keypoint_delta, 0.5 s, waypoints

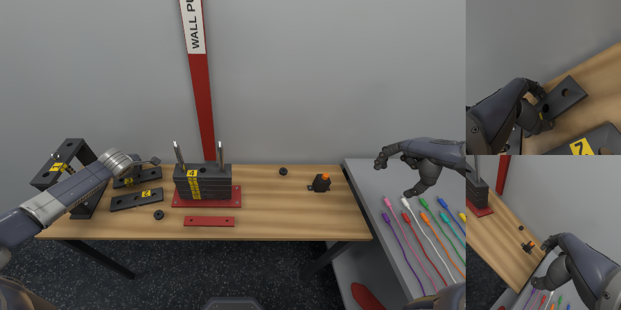R 365 365 261, -1 100 0, -26 0 97, 63, tips 15 8 124, 24 86 126, 7 86 126, -10 40 66, -22 39 59. L -374 631 462, -16 99 -2, 26 2 -97, 49, tips 16 -13 125, 24 -77 125, 6 -77 126, -10 -40 61, -21 -40 55. Base. Head 0 48. Camera 1415, 0 74 67, 100 0 0

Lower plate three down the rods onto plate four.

R501499498498500504500500496t500499500i500501500m500500500r500500499l501500500 L542387486493500518507499491t502461489i498520496m499521493r500499497l500499497 B500500500 E500500
